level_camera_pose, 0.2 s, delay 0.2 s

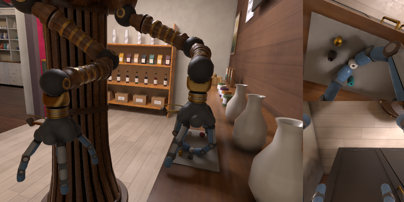R -281 372 550, 0 100 0, 87 0 49, 195, tips 0 -110 179, 109 0 179, 0 109 179, -109 0 179. L 156 315 593, 0 100 0, -76 0 65, 15, tips 0 17 163, 146 0 157, 0 -17 164, -146 0 158. Base. Camera 1273, 1 23 97, 100 -5 0
R430593388500600500587500549195t500500500i500500500m500500500r500500500 L539579398500600500424500565015t500500500i500500500m500500500r500500500 B500500500

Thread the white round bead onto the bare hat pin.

R430593387 L539579398500600500424500565000t500497497i493500506m500507495r507500506
